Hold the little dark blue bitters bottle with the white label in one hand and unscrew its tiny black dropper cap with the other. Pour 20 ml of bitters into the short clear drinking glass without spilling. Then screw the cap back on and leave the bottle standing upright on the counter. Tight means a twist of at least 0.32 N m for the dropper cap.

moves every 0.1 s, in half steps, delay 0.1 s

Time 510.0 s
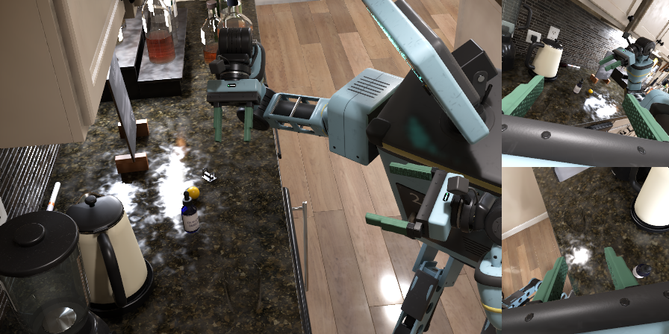C535 R478695543494576435401504513053e493715622 L546677475413507549546477586110e608747429

R460552494532484503500
R460550494532484503500
R460550494532484505500
R460548494532484505500
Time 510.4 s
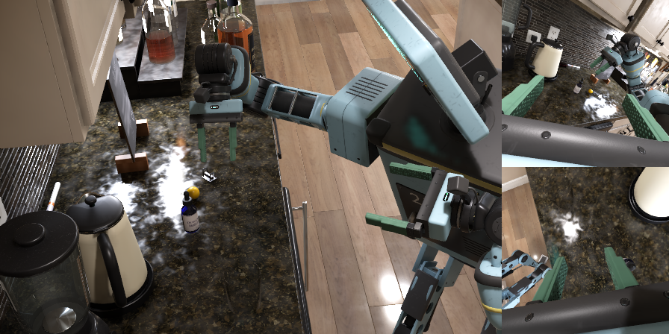C535 R470706541499589455400499501053e491706621 L546677475413507549546477586110e608747429

R460548496532484503500
R460548496532484503500
R458548496532484505500
R458546496532482505500
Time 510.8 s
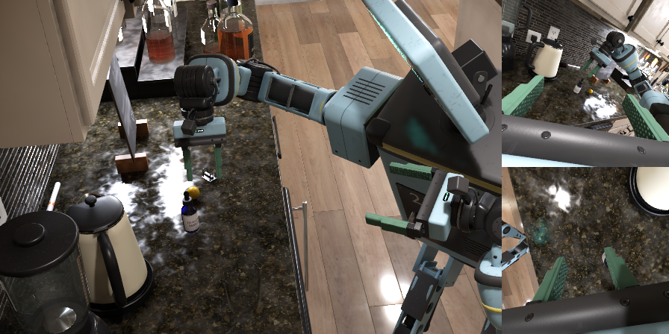C535 R461716540501597478401498488053e488692618 L546677475413507549546477586110e608747429

R458546496532482503500
R458544496532484505500e481442453
R468532495522488503500
R486514498510494501500
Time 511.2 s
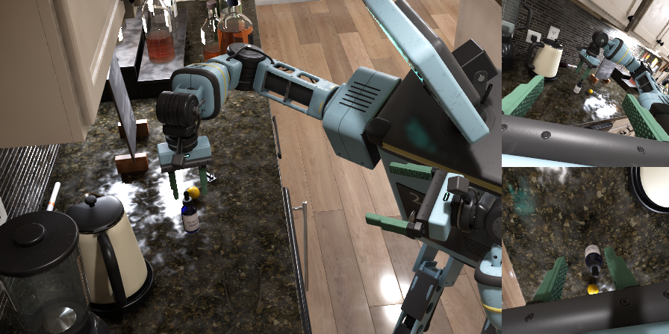C535 R453725539500600499403500476053e484680609 L546677475413507549546477586110e609747429

hold
hold
R501504504
R496520524
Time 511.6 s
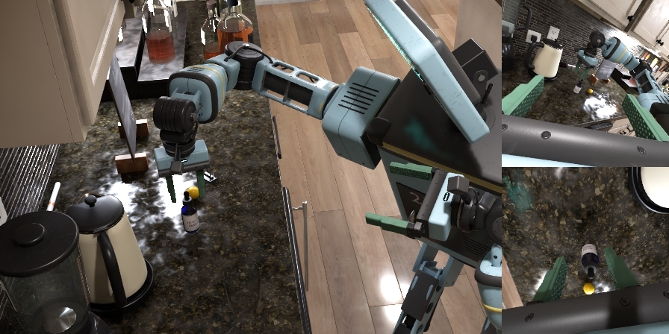C535 R452726539500600500403500475053e484680609 L546677475413507549546477586110e609747429

R491538545
R491548549
R492550543500500500487
R493544531
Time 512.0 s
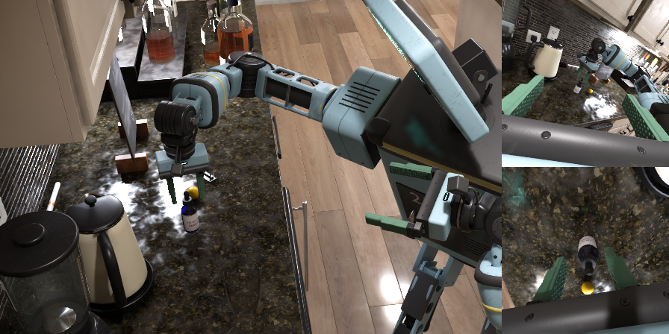C535 R450735549500600500403500475050e487691616 L546677475413507549546477586110e609747429

R497536522
R498520512
hold
hold
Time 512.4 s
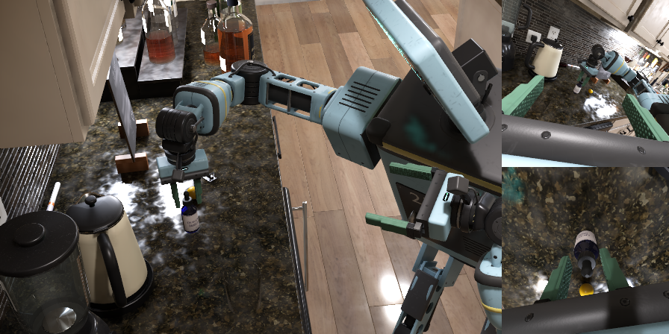C535 R450740552500600500403500476040e488696618 L546677475413507549546477586110e609747429

R500500500500500500473
R500500500
hold
hold
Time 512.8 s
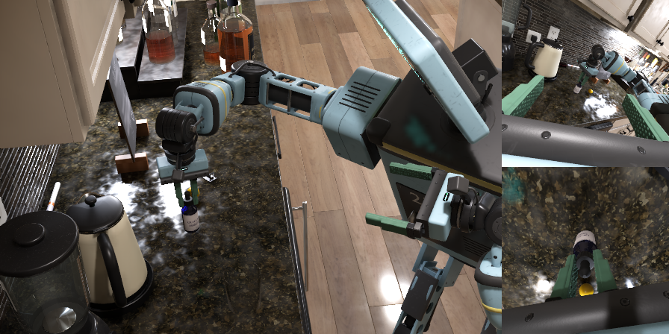C535 R450740552500600500403500476022e488696618 L546677475413507549546477586110e609747429

hold
hold
R507472495
R516446486500502500500
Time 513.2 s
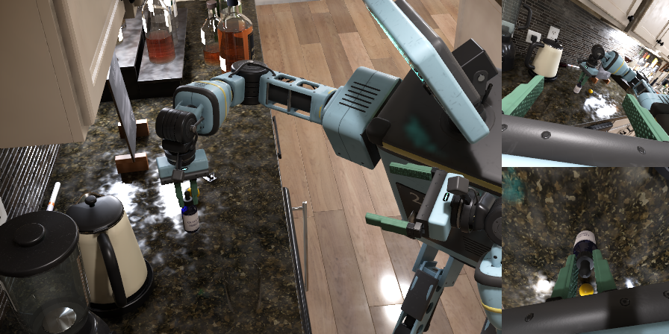C535 R450740552500600500403500476022e488696618 L546677475413507549546477586110e609747429

R528430474500516500500
R540432463500530500500
R552454449500536500500
R563480441500538500500
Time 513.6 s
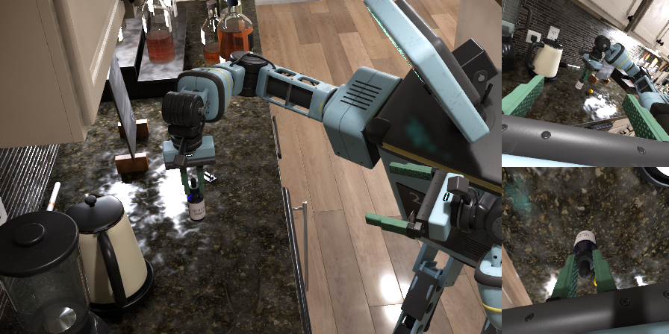C535 R458725544500600500400500493022e486686614 L546677475413507549546477586110e609747429

R570490436500538500500
R570486436498538500500e493450465
R568478437498538500500
R568472437498538500500
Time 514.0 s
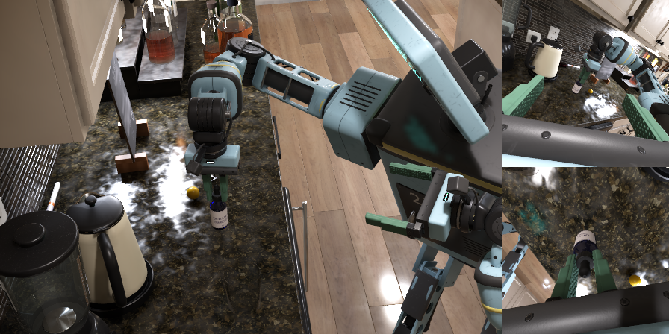C535 R473722531500600501402500521022e485674607 L546678475413507549546477586110e608747429

R564464439498538500500
R561464442498538500500
R554470451498536500500
R542476462500540500500 L495504503500500500467
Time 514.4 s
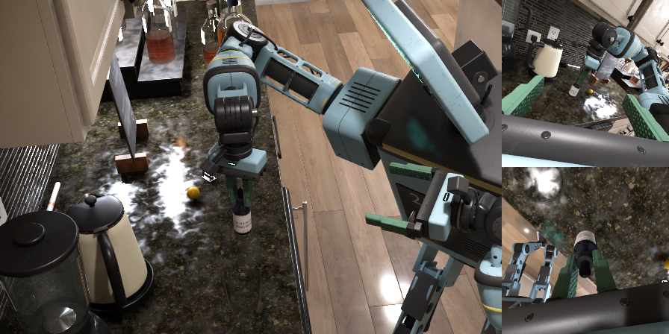C535 R485716520500600500410500545022e486663599 L546677475413507549546477586110e608747429

R524484477500560500500e509468477 L477518519494502499500
R507494491498580502500e507482493 L455536534490502497500
R500500500498590502500 L438550549486504496500
R498500502498592500500 L429558556484504496500
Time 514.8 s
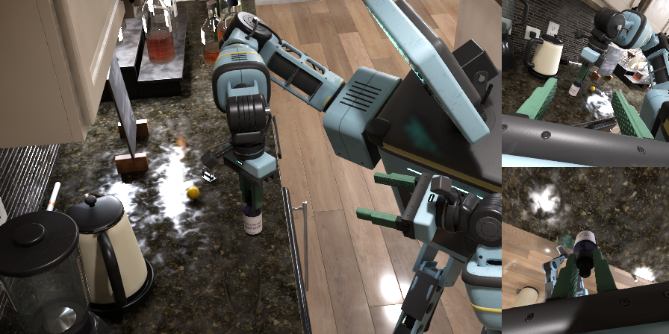C535 R490714516500600500449500586022e489654593 L538684482414512550547482586077e606749433

R500498500500592500500 L427562556484504496500
R500498500500592500500 L425560558484504496500
R500500500500592500500e516480498 L425560558484504496500
R500500500498594500500 L425562558482504495500
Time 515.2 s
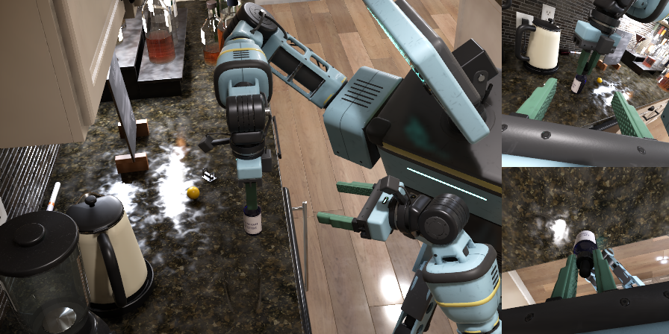C535 R490714516500600500505500600022e491650593 L524695492416519551549489586077e602750438

R500500500500594500500 L427560556484502496500
R500496500500592500500 L431556555484502496500
R500498500500592502500e521474495 L438552548486504496500
R500500500500584502500 L448540539488504496500
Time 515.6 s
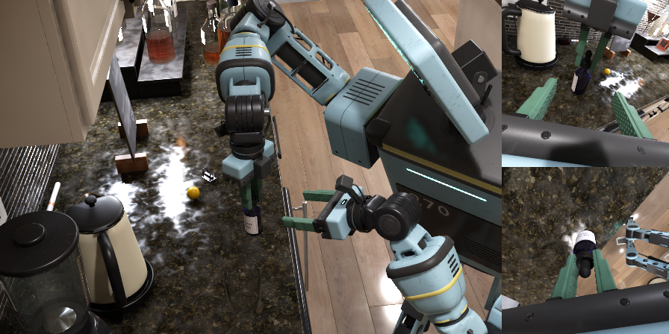C535 R490714516500600500568500573022e496645592 L508708504418528550551497586077e595750445

R500500500500554500500 L470524522
L491508507
hold
hold
